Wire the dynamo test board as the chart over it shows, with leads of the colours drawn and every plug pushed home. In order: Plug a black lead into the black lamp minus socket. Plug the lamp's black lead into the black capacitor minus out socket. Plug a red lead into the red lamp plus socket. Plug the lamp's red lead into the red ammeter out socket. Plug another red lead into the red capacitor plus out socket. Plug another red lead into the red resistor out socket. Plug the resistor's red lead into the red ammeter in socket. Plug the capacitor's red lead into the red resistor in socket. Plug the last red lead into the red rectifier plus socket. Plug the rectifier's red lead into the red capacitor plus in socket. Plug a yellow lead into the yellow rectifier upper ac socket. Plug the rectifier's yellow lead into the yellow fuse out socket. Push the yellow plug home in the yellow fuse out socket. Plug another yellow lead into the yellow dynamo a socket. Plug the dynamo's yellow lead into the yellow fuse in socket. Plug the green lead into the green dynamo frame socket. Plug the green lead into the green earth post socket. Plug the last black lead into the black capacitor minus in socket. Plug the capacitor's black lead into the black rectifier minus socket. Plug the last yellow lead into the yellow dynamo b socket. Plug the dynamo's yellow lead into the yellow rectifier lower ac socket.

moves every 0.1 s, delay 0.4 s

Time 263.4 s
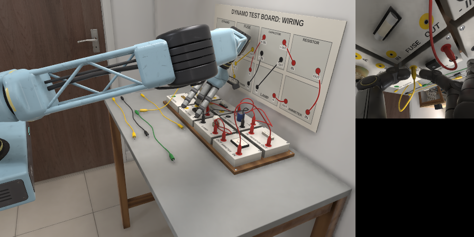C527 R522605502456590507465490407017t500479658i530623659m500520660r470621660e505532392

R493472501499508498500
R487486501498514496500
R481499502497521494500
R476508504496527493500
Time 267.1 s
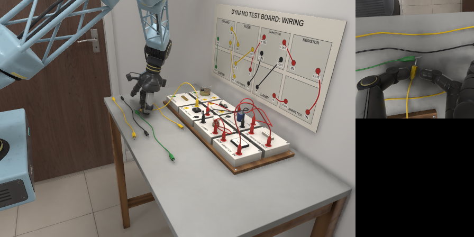C527 R463621512473596499472493596017t500479658i530625657m500520660r470623658e474485420

R500498500t500504501m500494500
R500498500
Rt500504500m500494500
R500499500t500504500m500494500
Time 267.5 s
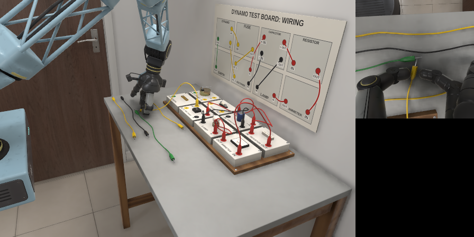C527 R463621512473596499472493596017t500479657i530625657m500520660r470623658e474485420

Rt500504500m500494500
Rt500501499m500497498
Rt500502497i500498502m500495496r500499501
Rt500504497i500496503m500493496r500498502
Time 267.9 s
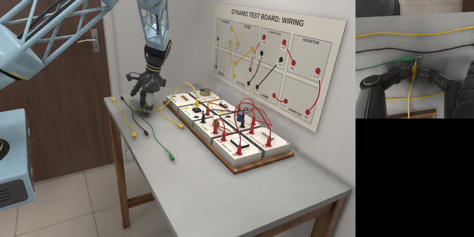C527 R463620512473596499472493596008t500483658i530625657m500514661r470623658e474485419

R500498500i500495504r500497503
R500487500t500505498i500496503m500493497r500496503
R501477500501499499500i500493505m500492496r500496503
R501475501501494498500t500506497i500492506r500497502
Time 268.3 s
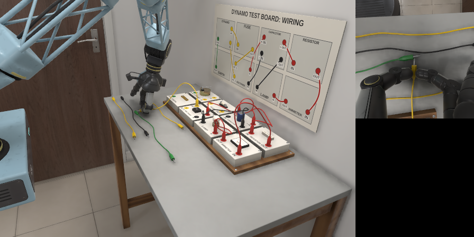C527 R463620512473596499472493596004t500484658i530624658m500511660r470623659e474485419

R502480501501487497500i500492506m500491495r500498501e497495496
R505486503502479496500i500492505r500498501
R506489504503473495500t500507496i500492505m500489494r500498501
R506492505504470494500i500492505
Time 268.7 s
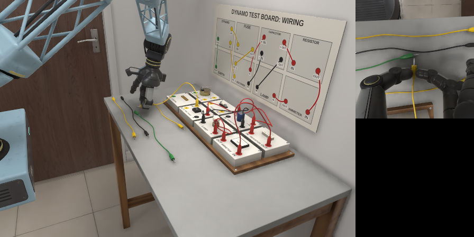C527 R463613512474597500470492595004t500484658i530617663m500511660r470615665e473482418

R506494505505468493500t500508495i500492505m500488493r500502498
R507494504506467494500i500492504m500487493
R507494503507467495500t500509495r500506496
R507494503508467496500i500497501m500486492
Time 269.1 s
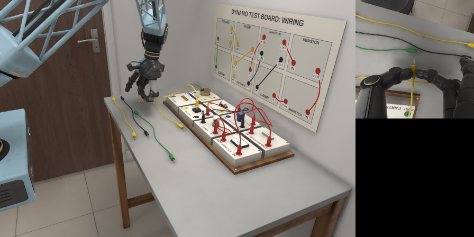C527 R465607513482598496440492579003t500484658i530607669m500511660r470606671e472480416

R508494503508467497500t500510494m500485491
R509494504508467498500i500499501m500484491r500504497
R508495504508467500500
R508495503509467501500t500511493i500497501m500483490r500502498
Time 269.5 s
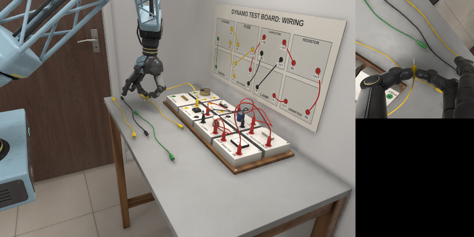C527 R468605515491600498411493546003t500484658i530599674m500511661r470604673e473480415

R509494503509467502500
R510494504508467503500
R509495505508467504500
R509495504507467505500i500499501r500505497
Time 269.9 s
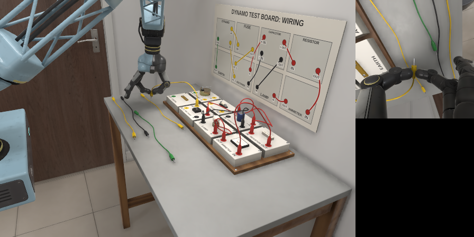C527 R472603517493600506400493496003t500484659i530598675m500511661r470605672e479484408

R510494504507467505500
R510495505506467506500
R509495505505467507500
R509495506504467508500
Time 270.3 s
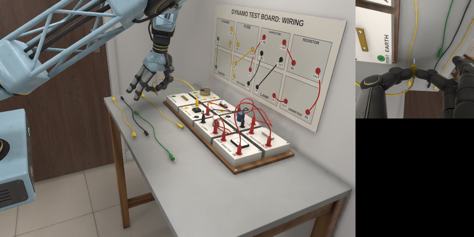C527 R476600519482598513419493442003t500484659i530595675m500511661r470603674e489495400

R509496506503467508500
R508501506501471507500
R506507505500476506500
R503518504500484504500
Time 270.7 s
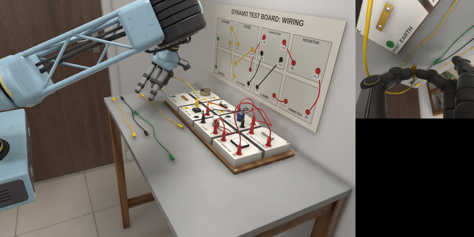C527 R479597521469595510452494413003t500484659i530595676m500511661r470607671e498512399

R501528502500492502500
R500530500500497500500
R500526500t500509495i500499500m500487492
R499516500t500506497m500491495
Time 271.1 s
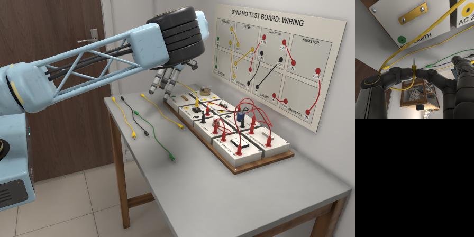C527 R483598523457590495497493400003t500484659i530595676m500511661r470608671e499526410

R500505500500500500500
hold
Ri500501500
hold
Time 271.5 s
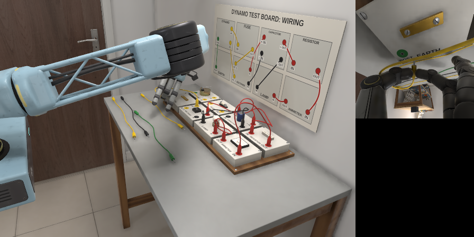C527 R483610523456590493502493400003t500484659i530594676m500511661r470608671e500533413

R502496500
R506493500500500499500
R507491500500499498500
R507490500500499497500
R508491500500500497500
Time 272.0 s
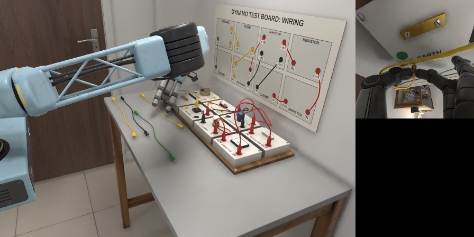C527 R483611523456590493502493400003t500484659i530594676m500511661r470608671e500534413

R510492500500500497500
R510494501500500497500
R509496501500500497500
R507498500500500497500
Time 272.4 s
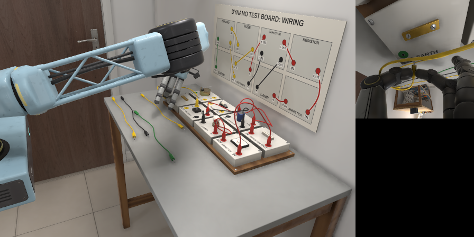C527 R486608523458590493503493400003t500484659i530594676m500511661r470608671e500532413

R505498500
R503497500500500499500
R501494500
R500487500
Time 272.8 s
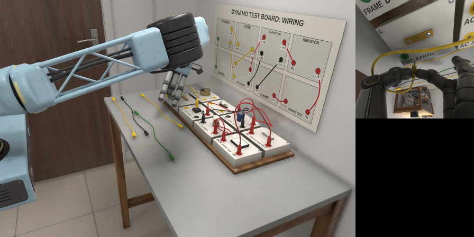C527 R490605523463592493503493400003t500484659i530594676m500511661r470608671e499529414

R500479499
R503472497500502500500e499489496
R507468495500505500500e499486491
R519473487500512500500e502485479
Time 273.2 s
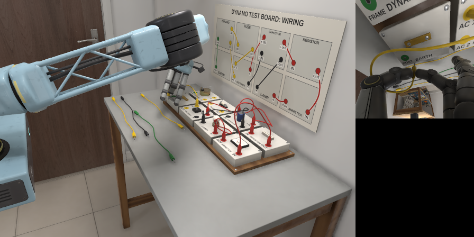C527 R492603523464593493502493400003t500484659i530594676m500511661r470608671e498528414

R530480478501520500500e507487464
R539483472502526500500m500490494
R542484470502529500500t500508496m500489494
R542489470501530499500t500509495m500487493
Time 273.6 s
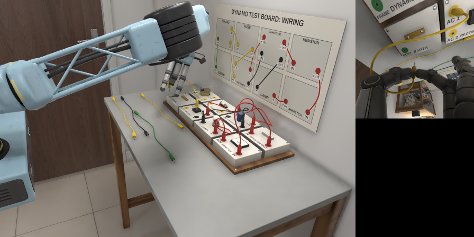C527 R493592522464593494499493400003t500484659i530594676m500511661r470608671e498522412

R543493469501530499500t500510494m500485491
R543497469502530499500m500484490
R543500470502530499500t500511493m500482489
R542503470501529499500
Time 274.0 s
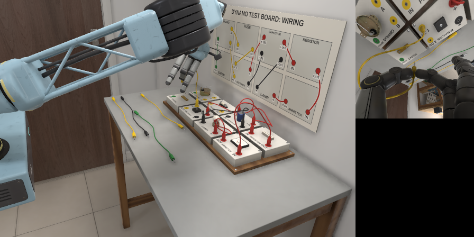C527 R506585513465593507469495405003t500484659i530594676m500511661r470608671e500516394

R540504472501528499500
R533507476501524499500
R525513482500518499500
R514524491500510499500
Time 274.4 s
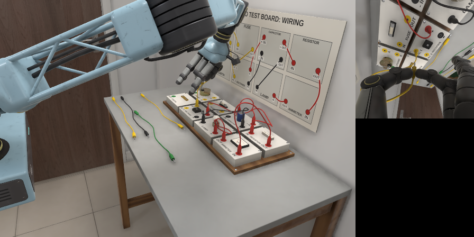C527 R525582501473593523430497429003t500484659i530594676m500511661r470608671e500510375

R505534497500504499500
R502532499t500510494m500484491
R500524499t500509495m500486492
R499512500t500510494m500485491
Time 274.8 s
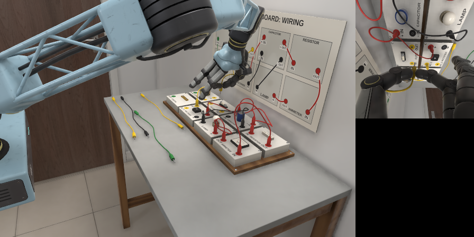C527 R543586489486593533407499463003t500484659i530594676m500511661r470608671e499507364

Rt500507496i500499500m500489494
R500500500t500506496m500491495
hold
R500500500t500507496i500502500m500489494
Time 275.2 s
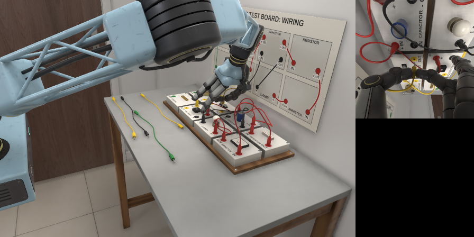C527 R544599488487593534406499467003t500484659i530594676m500511661r470608671e501512363

R500503500502500498500t500509494i500502499m500486491
R500506500504500497500i500501500
R500506500504500498500
R499505502
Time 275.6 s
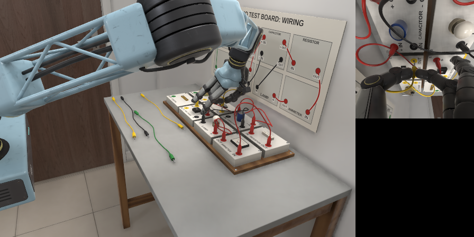C527 R544600488488593534406499467003t500484659i530593676m500511661r470608671e501512363

R499505502
R499504501
R500504500
R500504500499500502500t500511493m500484490
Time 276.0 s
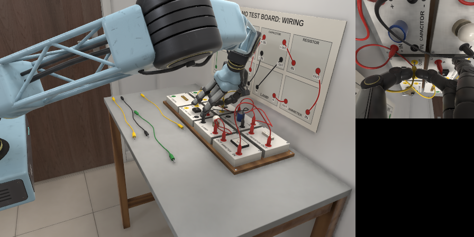C527 R544602488490592538406503467003t500484659i530595676m500511661r470608671e501513361

R501505500497500507500t500512492m500481488
R501505501496500511500t500514491m500478486
R501505501497500509500t500515490m500476483
R500505500t500517489m500473481
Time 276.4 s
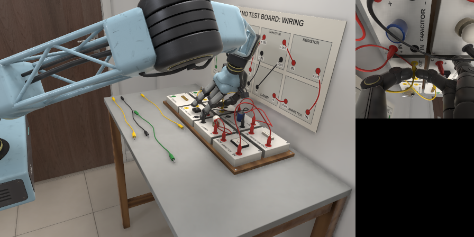C527 R544603489490592538406504467003t500484659i530595676m500511661r470608671e501514361

R499503499499500501500t500518488m500471478
R499503500
hold
hold
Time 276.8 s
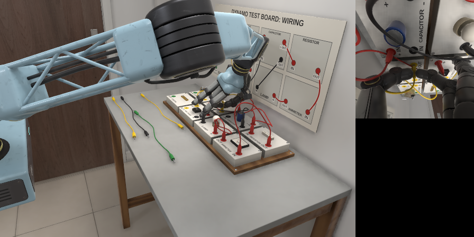C527 R545605489479592534406491467003t500485658i530595676m500511662r470608671e503520365

Rt500521486m500467474
R499504500t500524483m500463469
Rm500462468
R500505499m500462467
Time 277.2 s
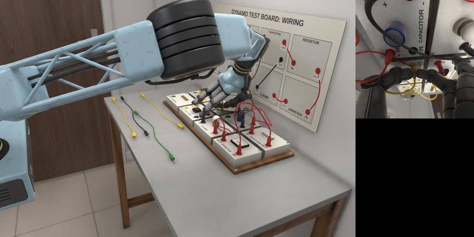C527 R544605489479592534406490467003t500485658i530595676m500511662r470608671e504520366

Rt500524482
hold
hold
R499508500
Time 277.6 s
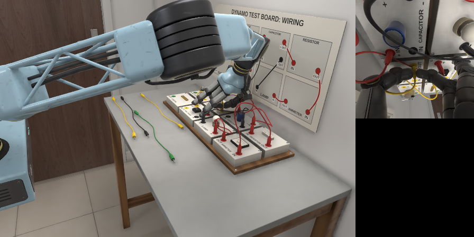C527 R544605489479592534406490467003t500485658i530595676m500512662r470608671e504520366

R500511500
R500512500
R500513500
R500514500
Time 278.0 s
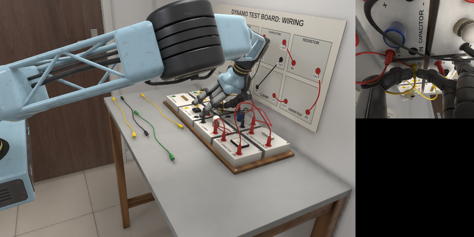C527 R544605489479592534406490467003t500485658i530595676m500512662r470608671e504520366

R500515500
hold
hold
hold
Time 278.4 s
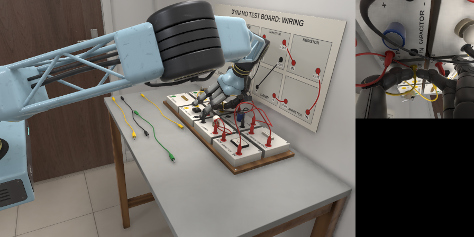C527 R544606489479592534406490467003t500485658i530595676m500512662r470608671e504521366

R500500500500500500500
hold
R500501501
hold
